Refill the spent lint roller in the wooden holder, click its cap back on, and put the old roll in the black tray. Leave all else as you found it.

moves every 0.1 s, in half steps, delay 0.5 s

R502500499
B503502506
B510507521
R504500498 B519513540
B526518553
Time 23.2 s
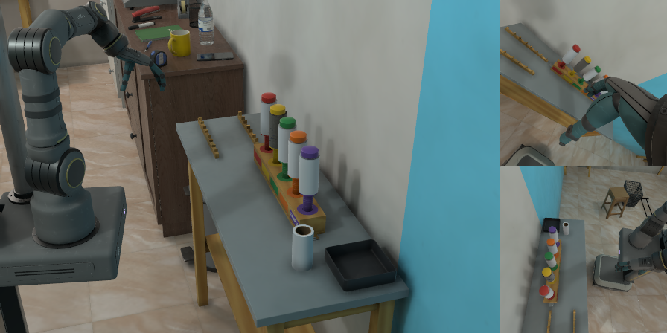C530 R427663640500600500600500509081t513490603i518589604m503590605e391609557

R504500500 B527519555
B523516547
B514510530
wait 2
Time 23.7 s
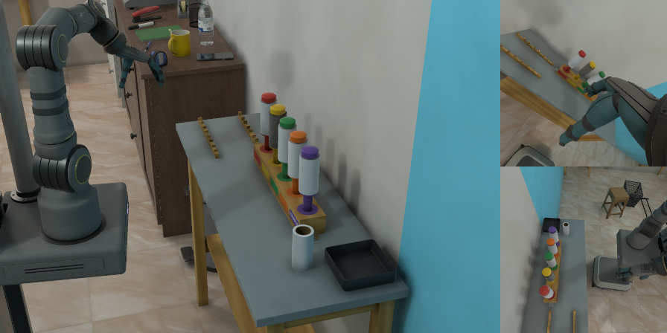C530 R424663647500600500599500517081t513490603i518589604m503590605e394609560

hold
hold
hold
R517496498i500498501
R536494495500498500500t500514504i500491503m500495501
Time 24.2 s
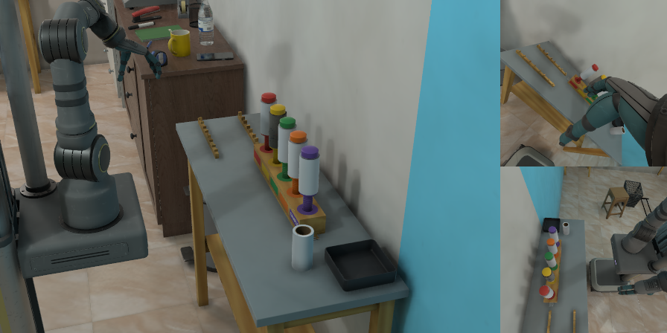C530 R421663659500600500596500528081t513490603i518589604m503590605e401609570

R570494496500496500500t500502501i500498501m500498500
R598498495500492500500t500513503i500492502m500494500
R623500496500490500500t500497499i500502499m500499499
R634504495500490500500t500497499
R640504497502488499500m500501500
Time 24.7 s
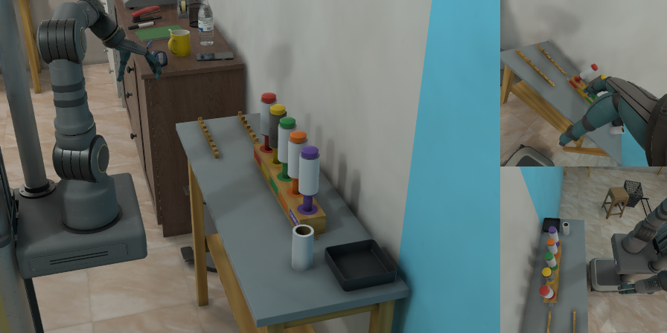C530 R422663658500600500596500528081t513490603i518588605m503590605e401609570

R641506496502488499500
R642508498502486499500
R642510498500484500500
R640512498500484500500
R640514498502482499500
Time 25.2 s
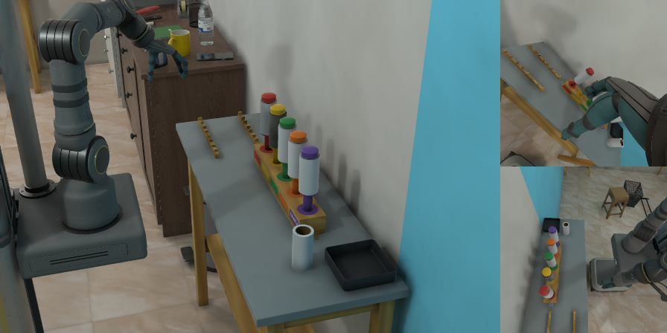C530 R442663658500600499594500533077t512495605i518584605m503585605e402609570

R640516498502482499500
R641516500502480499500
R641518500502480499500
R640520501502478499500
R635520501501478497500
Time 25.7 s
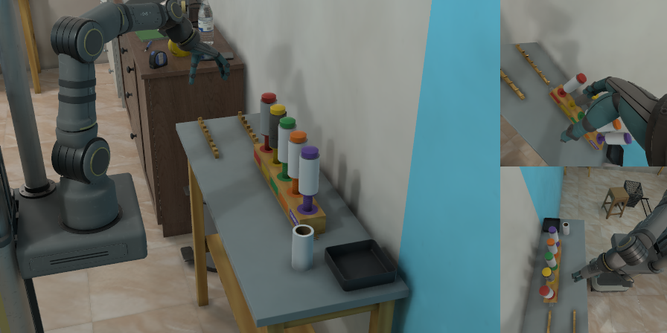C530 R470665658499600499590501543080t512493604i518586605m503586605e408610576

R628520500501478497500
R604518501501482497500
R574514501502488499500
R542508499
hold
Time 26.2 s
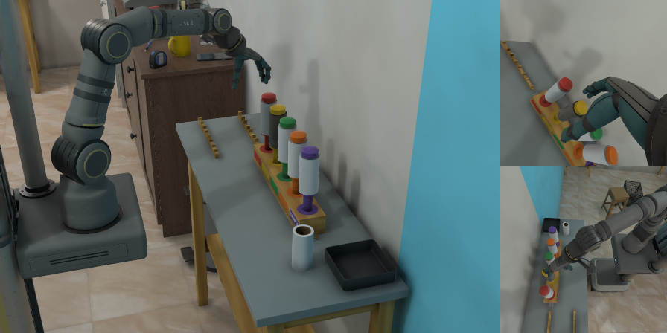C530 R495668659499600500585501553080t512493604i518586605m503586605e420614587

R506500499500498500500
hold
hold
hold
R496516497
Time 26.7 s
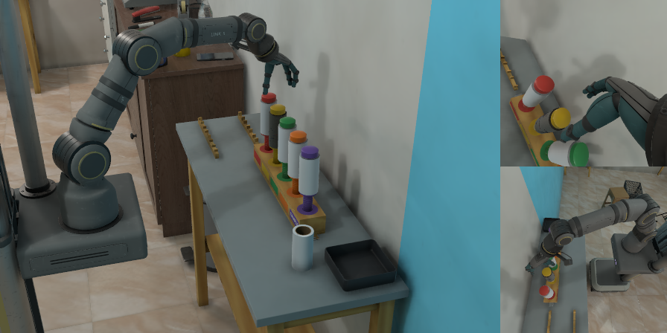C530 R515672659500600500578500563080t512493604i518586605m503586605e434623592

R496534496
R494556496
R496570496
R498570496
R499558498
R501536497
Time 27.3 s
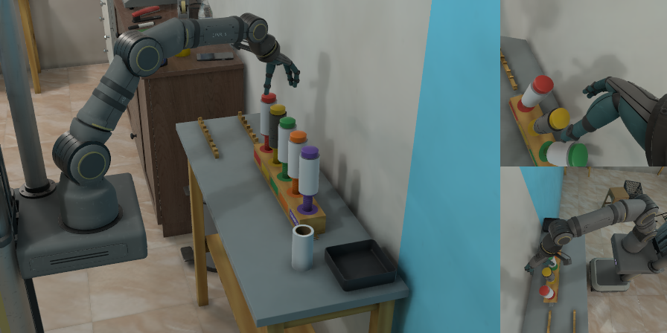C530 R516672659500600500577500563080t512493604i518586605m503586605e435623592

hold
hold
hold
hold
hold
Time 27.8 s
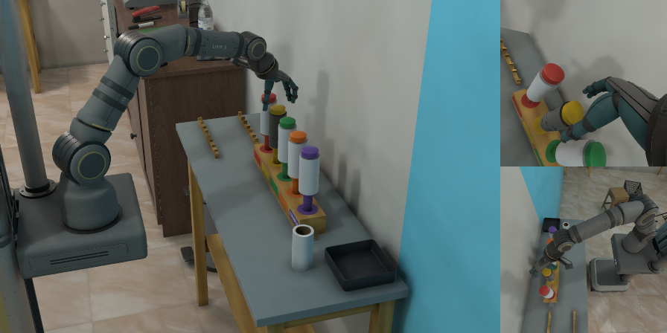C530 R515684659500600500577500563080t512493604i518586605m503586605e435624593

hold
R501498497
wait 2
Rt500507500i500493500m500495500
Rt500512500i500488500m500489500
Rt500512500i500488500m500488500
Rt500511500i500488500m500488500
Rt500513500i500487500m500488500
Rt500513500i500488500m500488500
Rt500511500i500488500m500488500
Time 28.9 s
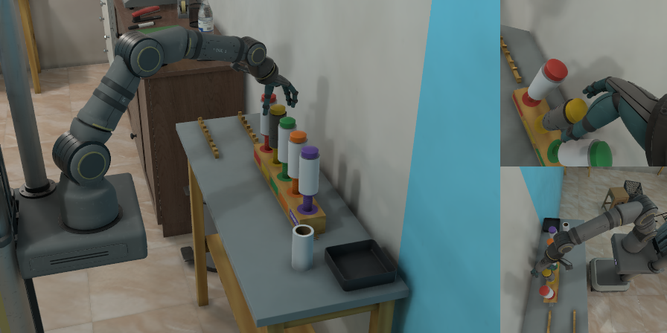C530 R515687659500600500577500563077t512495604i518584605m503585605e436624593

Rt500501500i500499500m500500499
Rt501514497i499492498m500499499
Rt503528492i499484495m500495497
Rt503534488i499479493m500491497
R502496499t503532489
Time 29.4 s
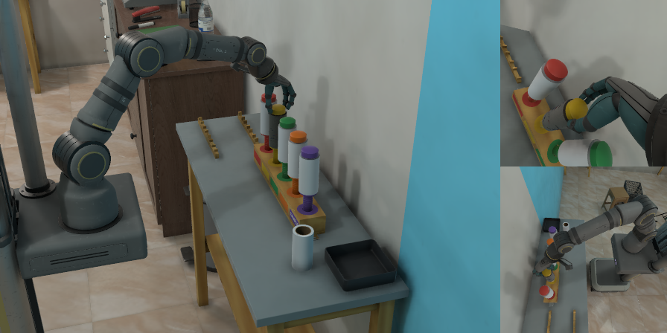C530 R515687659500600500577500563039t512513605i518564605m503566605e436624593

Rt504534487i499476492m500488497
hold
Rm501489497
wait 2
R504488498
R502478499
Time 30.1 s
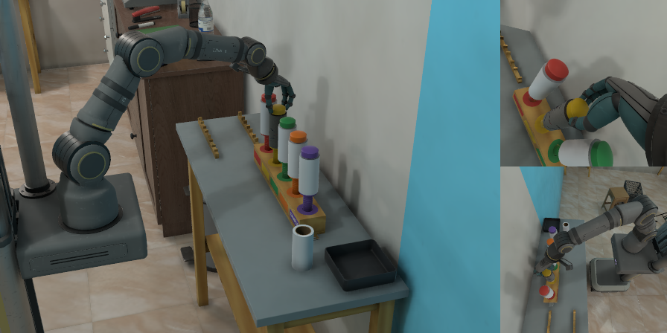C530 R514687659500600500577501563034t512515604i517562605m503562604e435624593

R502464499
R501462497
R501470497
hold
Rt502534488
hold
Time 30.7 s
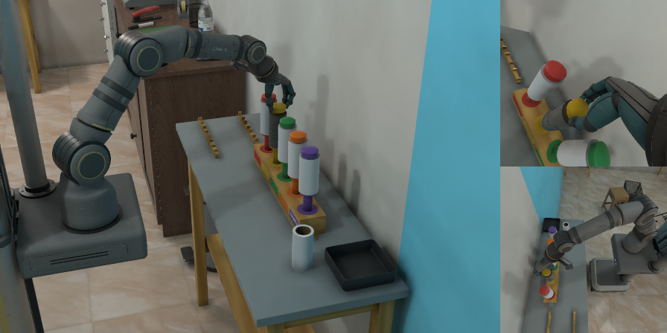C530 R515686659500600500577500563034t513515604i517562605m503562605e435624593

hold
R489496496
R477494494500498500500
R447498489500494500500
R421508482500492500500
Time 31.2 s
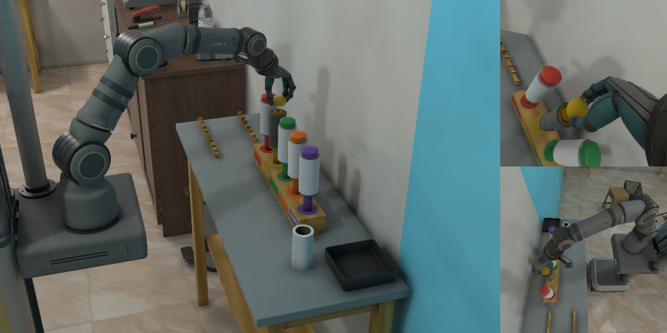C530 R515681659500600500577500563034t513516604i517562605m503562605e435623592

R402530475500490500500
R398552471500490500500
R411580471500492500500
R429602475500494500500
R451618482
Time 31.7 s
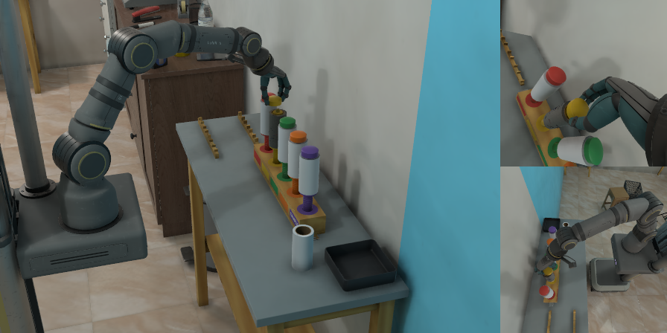C530 R512680658500600500577500564034t512516604i517562605m503562605e432621591

R469628487501496502500
R480632492
R489634492
R493634495
R496632496
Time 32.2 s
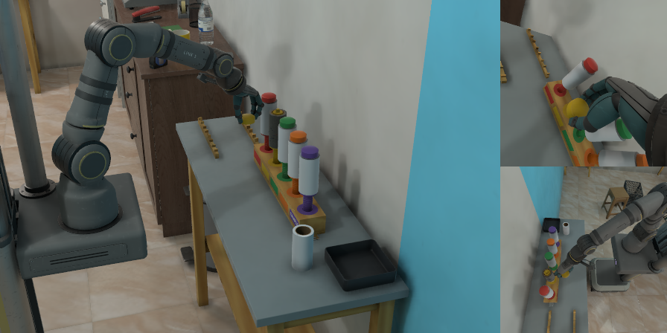C530 R492694653501600500573500569034t512516604i517562605m503562605e422614584

R496626497
R498612496
R499586498
R501558497
R499530498
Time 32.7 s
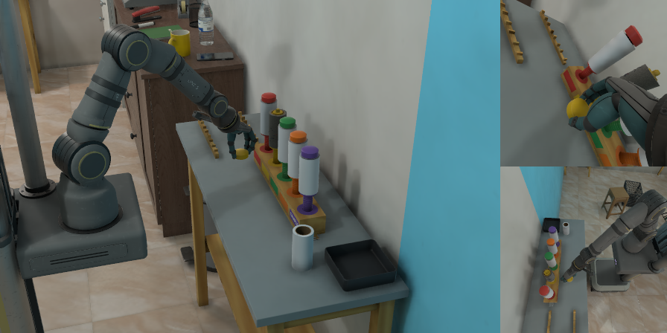C530 R488721651500600500572500570034t512516604i517562605m503562605e429619590

hold
hold
hold
Rt501518496i500488498m500494499
R502498499t500499500i500499500m500499500
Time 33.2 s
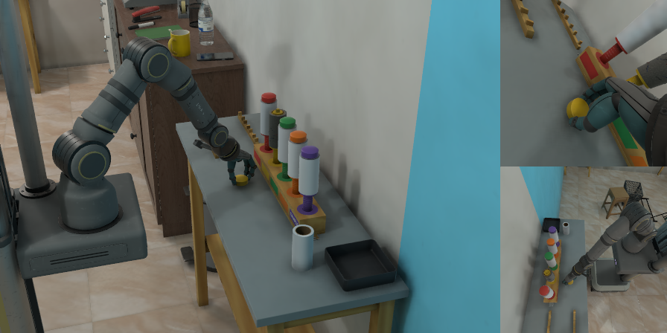C530 R488740651500600500572500570034t512516604i517562605m503562605e439629597

Ri500501500m500501500
Rt500499500i500501500m500502500
Rt500499500i500502500m500503500
R502494499t500499500i500503500m500503500
R502472499t501492500i500509500m500508500
R502444499t501488500i500513500m500513500
R499406498t500485500i500517500m500517500
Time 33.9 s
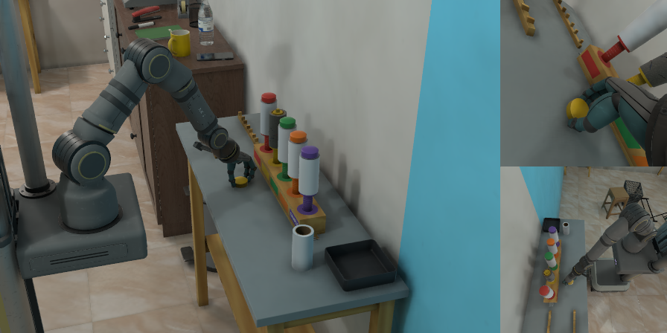C530 R488740651500600500572500570038t512513604i517563605m503563605e439630598

R499378498t500486499i500515499m500516500
R502360499t500491500i500508500m501509500
R507352501
R511352504
R514352506
R522354512
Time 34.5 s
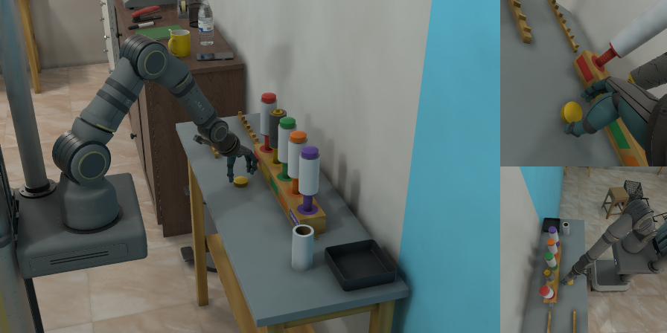C530 R488736651500600501572500570058t513504605i517575606m503574605e436626595

R533358517498502501500
R557374525498504501500
R579398532500506500500
R603442531500510500500e552536545
R615482523500512500500
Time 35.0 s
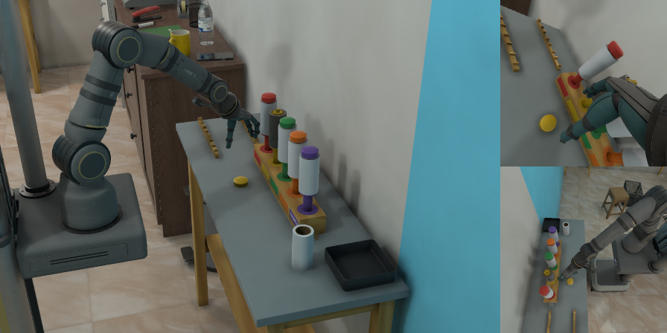C530 R489705652500600500572500570080t513493604i517586605m504586605e425616586

R598510513500512500500
R570520505
R538516499501506497500
R517510498
hold
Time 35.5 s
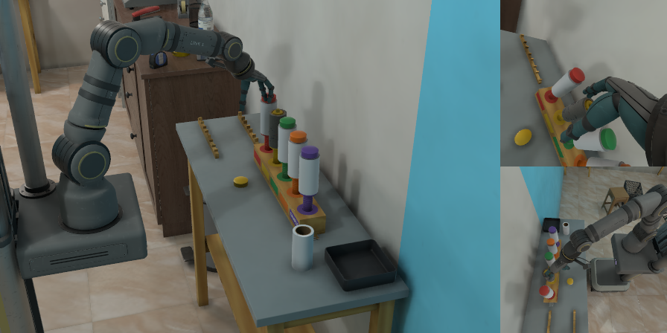C530 R501681657499600500574500568080t513493604i517585605m504586605e426616587

hold
hold
hold
R501518497t500507500i501496500m500494500
R501538497t500512500i501491500m500489500
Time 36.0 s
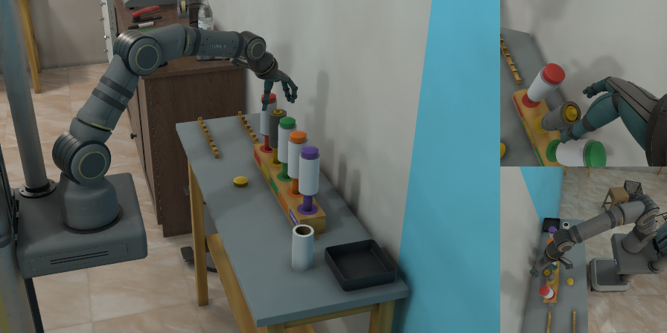C530 R514684659500600500578500563080t513493604i517585605m504586605e435623593

R501554497t500512500i500490500m500488500
R501556497t500511500i500490499m500488500
R499542498t500513500i500490500m500488500
R500526500t500513500i500489500m500488500
Rt500512500i500488500m500488500
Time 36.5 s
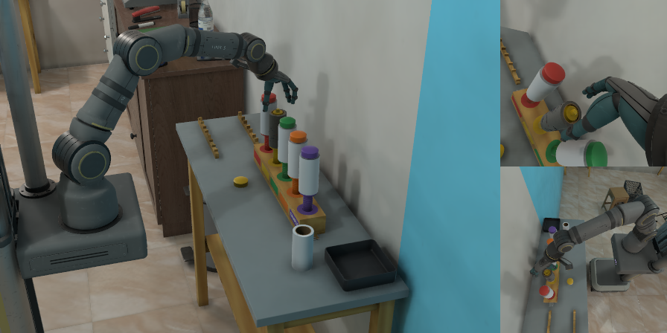C530 R515685659500600500578500563074t513496605i518582606m504583605e435623593

R502504499t500499500i500497500m499500500
Rt501507499m500499499
Rt501514498i500496499m500498499
Rt501518497i499492499m500495499
hold
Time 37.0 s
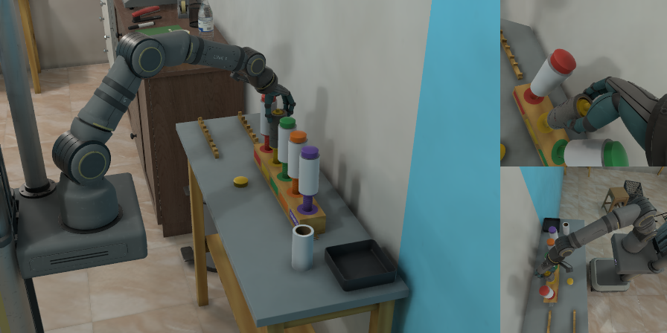C530 R515694659500600500578500563044t513511605i518568606m504567605e436625594

Rt501518496i499490498m500493498
Rt501518497
hold
Rt500517497
R502484499
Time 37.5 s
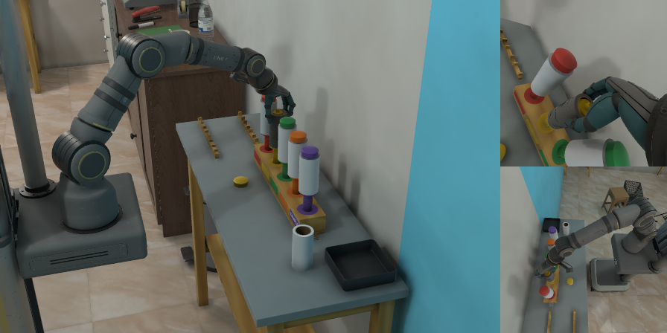C530 R514694659500600500578500563040t513513604i518565605m503565605e436625594

R502460499
R502422499
R502388499
R502364499
R502350499
R499356489
R498372474500504500500
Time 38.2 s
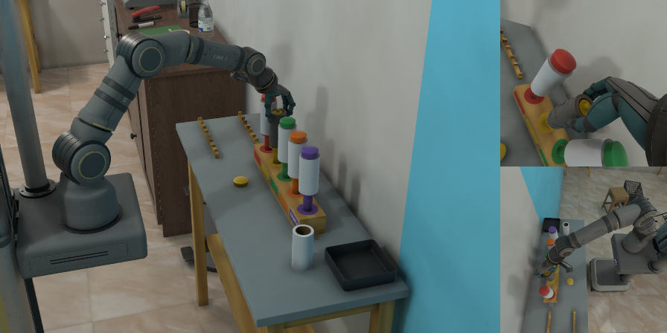C530 R514694659500600499578500563038t513513604i517564605m503564605e436625594

R492408444500510500500
R486450411500518500500
R482486379501522502500
R479508361501526502500
R480518353500528500500
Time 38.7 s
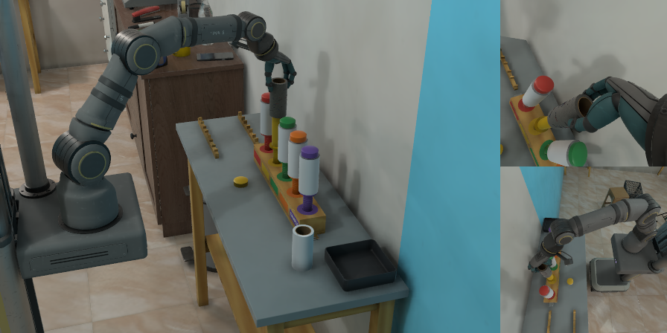C530 R515668659500600500578500563038t513513604i517564605m503564605e434622592

R479524352500528500500
R485528351500528500500
R492532352498528501500
R505538354498528501500
R516544360498528501500
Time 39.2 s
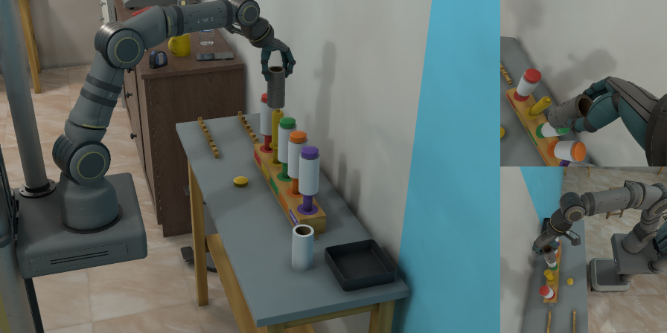C530 R513657644500600500583500555039t513513604i517564605m503564605e425615583

R530552364501528502500
R544558370500528500500
R557564377500526500500
R567568385498526501500
R579572395498524501500
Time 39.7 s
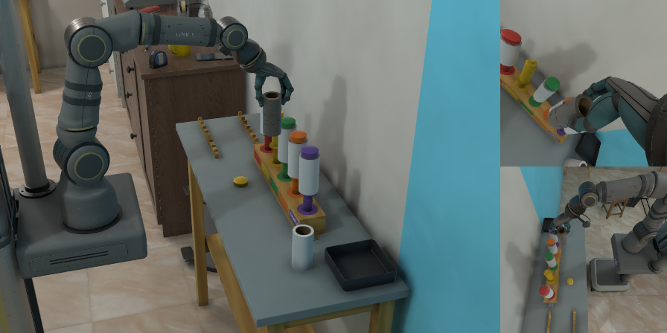C530 R510663612500600500593500536039t513513604i517564605m503564605e413610571

R588574404498522501500
R596576411500520500500
R600578418499518498500
R603580421499518498500
R603580424499518498500
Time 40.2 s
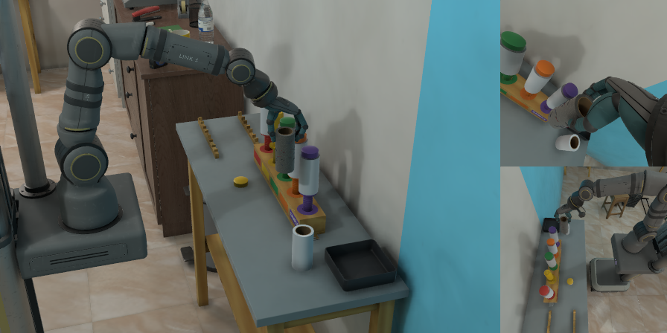C530 R518675586500600501598500518039t513513604i517564605m503564605e417610570

R603580425499518498500
R602578426501518497500
R587576438501516497500
R562572455502512499500
R537558475
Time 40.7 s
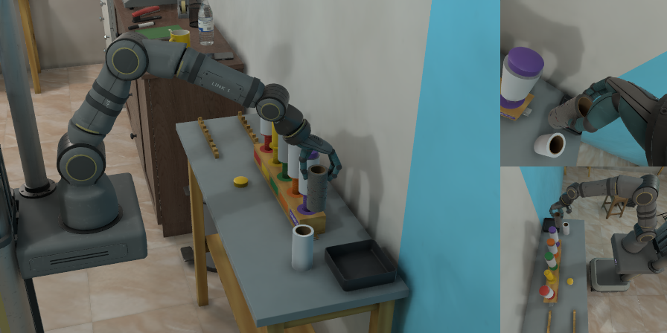C530 R535689570499600500600501505039t513513604i517564605m503564605e437619572

R517536489t499517497i500491499m501494499
hold
hold
R500498500499500498500
hold
